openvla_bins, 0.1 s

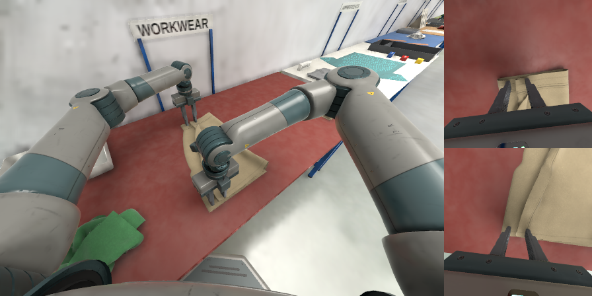R -16 172 517, 0 68 73, 81 -43 40, 40. L -170 -145 809, 0 68 73, 81 -43 40, 40. Base. Head 5 47. Camera 522, 0 -68 -73

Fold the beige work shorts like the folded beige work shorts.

127 129 127 128 128 128 95 126 129 127 128 128 128 95 128 128 128 128 128
